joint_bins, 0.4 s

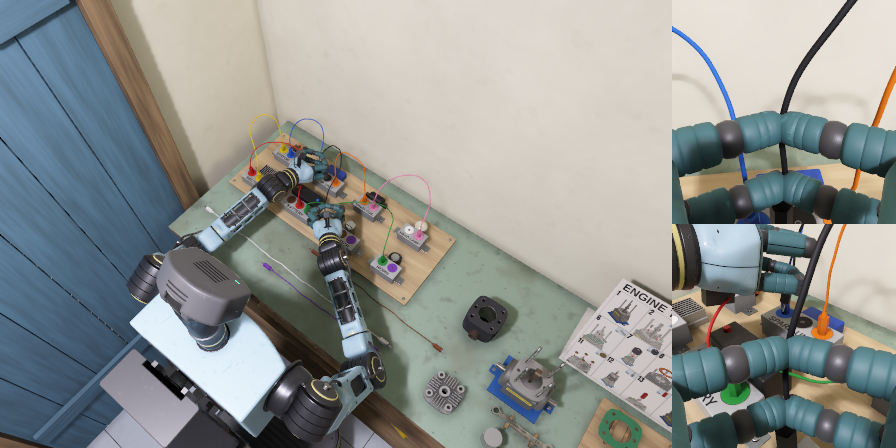R joints 34 6 -55 87 8 -26 113, 576 152 139, 69 70 -21, 71 -70 0, 0, tips 19 -3 108, 19 7 109, -19 5 110, -19 -4 110. L joints 27 25 -17 81 20 -23 101, 723 269 140, 97 -13 -21, -13 -99 0, 0, tips 19 4 109, 19 -6 110, -19 -5 110, -19 5 110. Torso joints 697. Base. Camera -46 -428 1408, 40 34 -85, 61 -79 -3

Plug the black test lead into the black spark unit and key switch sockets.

132 132 127 122 135 135 126 0 128 128 128 128 128 128 128 128 128 128 128 128 137 119 124 111 124 134 125 0 128 128 128 128 128 128 128 128 128 128 128 128 128 128 128 128
